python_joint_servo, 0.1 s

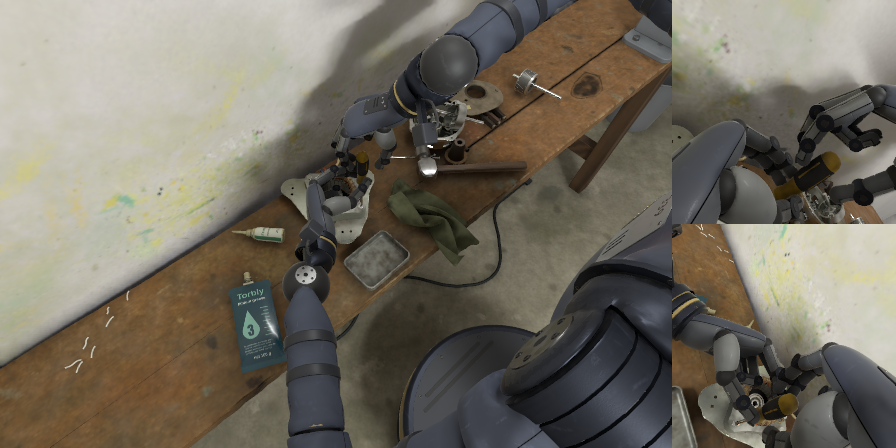R joints 93 20 -100 109 58 -60 62, 486 59 190, 0 -1 -100, 79 62 -1, 33, tips 15 23 124, 24 71 125, 6 71 125, -10 40 66, -21 39 60. L joints 11 41 -35 104 126 -19 0, 493 67 149, -3 -100 -8, -100 3 0, 14, tips 15 -30 124, 24 -59 125, 6 -59 125, -10 -42 56, -22 -41 51. Torso joints 625. Base. Camera 137 405 783, 41 -33 -85, -66 -75 -3
right.servo_j([1.626, 0.352, -1.751, 1.901, 1.005, -1.040, 1.077])
right.gripper.move(0.033)
right.move_thumb(0.015, 0.023, 0.124)
right.move_index(0.024, 0.071, 0.125)
right.move_middle(0.006, 0.071, 0.125)
right.move_ring(-0.010, 0.040, 0.066)
right.move_little(-0.021, 0.039, 0.060)
left.servo_j([0.191, 0.720, -0.615, 1.808, 2.193, -0.339, 0.008])
left.gripper.move(0.014)
left.move_thumb(0.015, -0.030, 0.124)
left.move_index(0.024, -0.059, 0.125)
left.move_middle(0.006, -0.059, 0.125)
left.move_ring(-0.010, -0.042, 0.056)
left.move_little(-0.022, -0.041, 0.051)
torso.move(0.625)
base.move(0.000, 0.000, 0.000)

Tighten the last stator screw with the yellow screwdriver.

right.servo_j([1.633, 0.405, -1.763, 1.829, 1.259, -0.811, 0.546])
right.move_index(0.024, 0.070, 0.125)
right.move_little(-0.021, 0.039, 0.059)
left.servo_j([0.191, 0.719, -0.614, 1.807, 2.193, -0.340, 0.007])
left.gripper.move(0.000)
left.move_thumb(0.015, -0.041, 0.121)
left.move_index(0.023, -0.053, 0.123)
left.move_middle(0.006, -0.054, 0.123)
left.move_ring(-0.011, -0.042, 0.056)
left.move_little(-0.021, -0.041, 0.051)
